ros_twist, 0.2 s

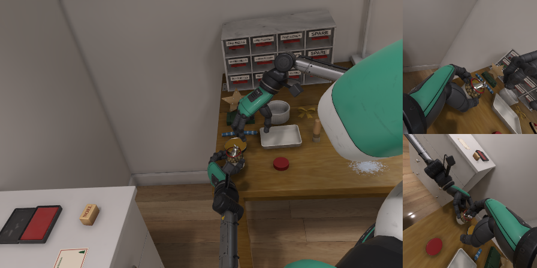R 576 -206 138, 1 0 -100, 43 90 1, 57, tips 14 10 124, 24 82 126, 6 82 126, -10 41 63, -22 40 56. L 620 -148 48, 26 -93 -26, -96 -27 -1, 47, tips 15 -17 124, 23 -78 126, 7 -78 125, -10 -43 56, -22 -42 51. Camera 15 324 771, 66 -42 -62, -63 -76 -16

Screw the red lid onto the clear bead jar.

right_twist: {linear: {x: -0.126, y: -0.124, z: -0.095}, angular: {x: 0.00, y: 0.00, z: 0.20}}
right_gripper: {position: 0.078}
right_thumb: {thumb_x: 0.000, thumb_y: -0.016, thumb_z: 0.000}
right_index: {index_x: -0.002, index_y: 0.028, index_z: 0.000}
right_middle: {middle_x: 0.001, middle_y: 0.024, middle_z: 0.000}
right_ring: {ring_x: 0.000, ring_y: -0.001, ring_z: 0.006}
right_little: {little_x: -0.002, little_y: 0.000, little_z: 0.008}
left_twist: {linear: {x: 0.000, y: 0.000, z: 0.000}, angular: {x: 0.00, y: 0.00, z: 0.00}}
left_gripper: {position: 0.031}
left_thumb: {thumb_x: 0.000, thumb_y: 0.000, thumb_z: 0.000}
left_index: {index_x: 0.000, index_y: 0.000, index_z: 0.000}
left_middle: {middle_x: 0.000, middle_y: 0.000, middle_z: 0.000}
left_ring: {ring_x: 0.000, ring_y: 0.000, ring_z: 0.000}
left_little: {little_x: 0.000, little_y: 0.000, little_z: 0.000}
